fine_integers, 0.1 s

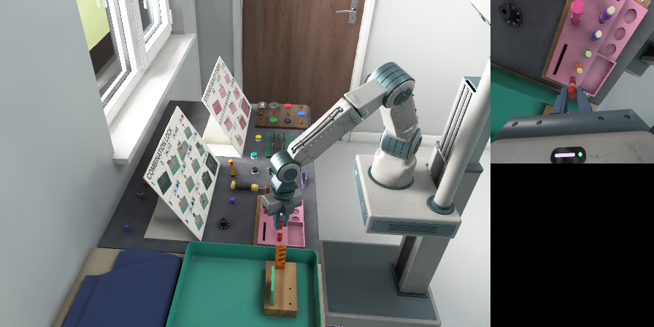R 464 323 103, 0 1 -100, -87 -50 -1, 17. Base. Camera 492 1189 1005, 7 -79 -61, -100 -9 0
46369,32273,10267,-27129,15673,-12,1669,0,0,0

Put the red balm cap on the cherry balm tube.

46376,32279,9062,-27139,15675,-14,6,3,6,3
